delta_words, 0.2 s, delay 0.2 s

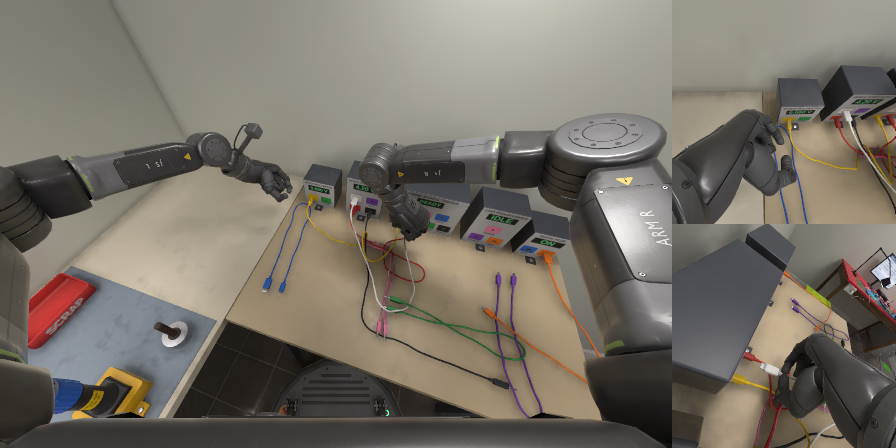R 183 512 372, -3 100 6, 90 5 -44, 0, tips 17 38 106, 19 53 107, 7 44 68, -10 41 60, -22 41 54. L -127 470 458, 57 74 -35, -13 -34 -93, 9, tips 18 -30 107, 18 -64 108, 7 -44 75, -10 -40 66, -21 -39 59. Base. Head 0 50. Camera 1383, 0 79 61, 100 0 0

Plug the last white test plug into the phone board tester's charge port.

R right 10 down 3 away 22 ccw 4 tipleft 1t500503498i500497498m500500500r500500500l501500501 L right 0 open 1t500500500i500500501m500500500r500500500l501499499 B500500500
